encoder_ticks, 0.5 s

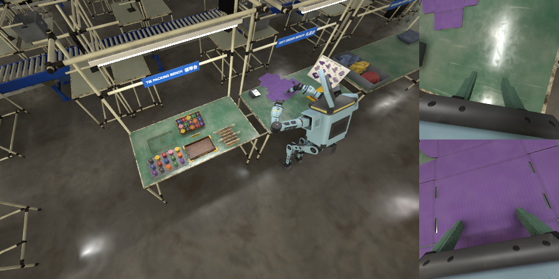R joints 76 18 -46 70 29 -64 24, 715 -160 819, 60 12 -79, 20 -98 0, 110. L joints 87 79 -59 128 89 -69 -46, 436 300 960, 29 -34 -90, -95 -1 -30, 50. Torso joints 416. Base. Camera -483 1558 2548, 48 -20 -85, -43 -90 -4
2907,2251,1527,2844,2383,1321,2319,110,3039,2948,1374,3499,3060,1265,1527,50,416,0,0,2048

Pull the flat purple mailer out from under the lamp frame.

2875,2177,1502,2928,2262,1150,2524,110,3040,2947,1374,3497,3061,1264,1526,50,416,0,0,2048
